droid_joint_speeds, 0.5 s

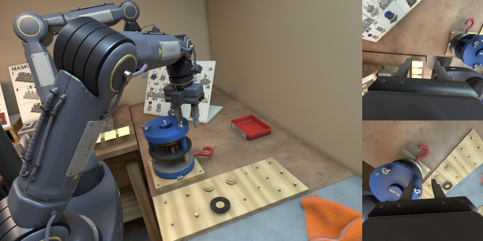R joints -23 42 25 77 -31 81 10, 450 44 201, 0 0 -100, 69 -72 0, 46. L joints -4 0 -8 87 -20 92 -5, 373 347 312, 0 0 -100, 0 -100 0, 62. Torso joints 458. Base. Camera 300 -563 525, 18 87 -45, 95 -28 -16

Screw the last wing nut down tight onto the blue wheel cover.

[-0.02, -0.11, 0.02, 0.19, 0.04, -0.06, 0.09, 0.58, 0.00, 0.00, 0.00, 0.00, 0.00, 0.00, 0.00, 0.43, 0.000, 0.000, 0.000, 0.000]
